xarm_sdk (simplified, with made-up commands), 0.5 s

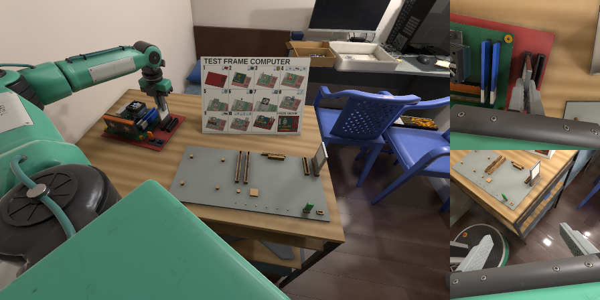R 502 -244 287, 18 66 -73, 97 -22 4, 110. L 463 679 105, 1 0 -100, 37 -93 0, 6. Base. Head 40 47. Camera 114 52 573, 52 44 -73, 64 -77 0
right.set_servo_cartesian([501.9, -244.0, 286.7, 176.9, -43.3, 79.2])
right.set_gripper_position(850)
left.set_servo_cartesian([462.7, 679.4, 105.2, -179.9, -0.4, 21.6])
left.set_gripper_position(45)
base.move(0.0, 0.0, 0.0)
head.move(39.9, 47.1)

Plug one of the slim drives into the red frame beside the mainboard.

right.set_servo_cartesian([501.9, -244.2, 286.6, 176.9, -43.3, 79.2])
left.set_servo_cartesian([462.8, 679.2, 96.0, -179.9, -0.4, 21.5])
left.set_gripper_position(0)
